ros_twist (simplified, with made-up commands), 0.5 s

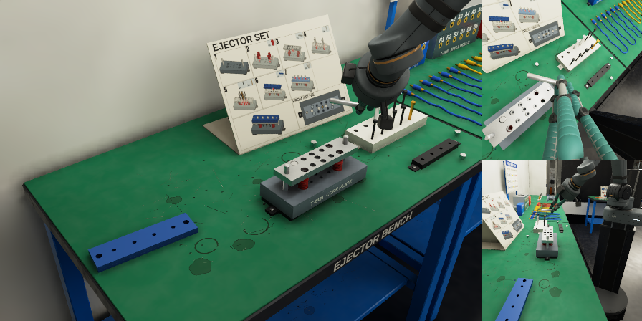R 352 -362 202, -18 -67 -72, -74 -38 55, 14. Base. Camera 790 575 722, -13 -82 -56, -99 16 0

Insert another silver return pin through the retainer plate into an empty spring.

twist: {linear: {x: 0.020, y: 0.005, z: 0.003}, angular: {x: -0.14, y: 0.48, z: 0.38}}
gripper: {position: 0.008}
cmd_vel: {linear: {x: 0.000, y: 0.000}, angular: {z: 0.000}}
